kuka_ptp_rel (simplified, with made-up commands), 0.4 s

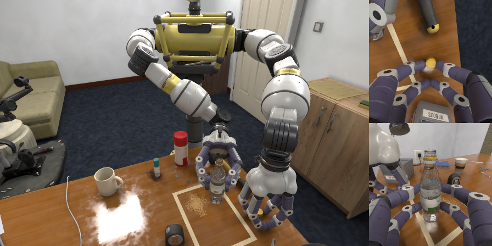R joints 91 -14 -125 72 -158 75 30, 921 190 88, 96 1 -27, 1 -100 0, 49, tips 29 -36 234, 29 38 234, -29 38 234, -29 -36 234. L joints 93 13 -122 32 -64 73 120, 1007 358 26, 8 2 -100, -26 97 0, 26, tips 29 26 234, 29 -25 234, -29 -11 234, -29 10 234. Torso joints 562. Camera 1514 160 721, -84 -14 -53, -15 99 -1

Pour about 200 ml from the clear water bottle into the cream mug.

R: GRIP(34.2)
L: PTP_REL {A1 -0.02, A2 -0.08, A3 0.01, A4 -0.19, A5 0.06, A6 0.30, A7 -0.15}
L: GRIP(78.5)
L: SET_thumb({thumb_x 0.0, thumb_y 28.9, thumb_z 0.9})
L: SET_index({index_x 0.0, index_y -35.7, index_z 0.0})
L: SET_middle({middle_x 0.0, middle_y -37.2, middle_z 1.3})
L: SET_ring({ring_x 0.0, ring_y 37.3, ring_z 1.4})
